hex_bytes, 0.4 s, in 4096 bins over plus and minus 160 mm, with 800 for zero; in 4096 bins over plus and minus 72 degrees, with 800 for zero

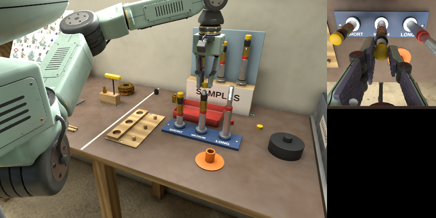R 134 270 701, -1 100 -1, 90 0 -43, 20. Base. Camera 1236, 0 47 88, 100 1 0

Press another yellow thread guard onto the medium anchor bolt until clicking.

80F8067FE800800800FF3800800800
